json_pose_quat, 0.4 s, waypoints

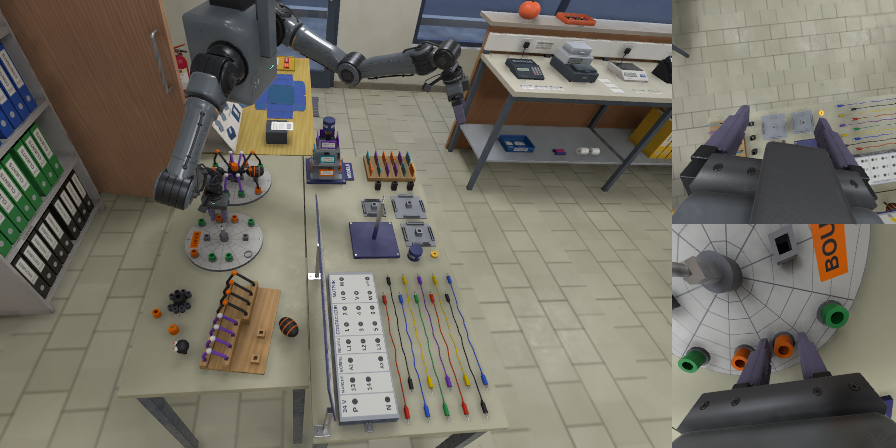R -49 -239 32, 0 0 -100, -98 -17 0, 39. L 775 92 521, 50 6 -87, 4 -100 -5, 94. Base. Camera 581 -1140 1133, -11 68 -73, 97 24 8
{"right": {"position": [-0.049, -0.239, 0.032], "rotation": [0.000, -0.766, 0.643, 0.000], "gripper": 0.039}, "left": {"position": [0.775, 0.092, 0.521], "rotation": [0.031, -0.966, -0.011, -0.257], "gripper": 0.094}, "base": [0.000, 0.000, 0.000]}

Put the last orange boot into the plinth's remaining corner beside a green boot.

{"right": {"position": [-0.048, -0.256, 0.063], "rotation": [0.001, -0.760, 0.650, 0.001]}}
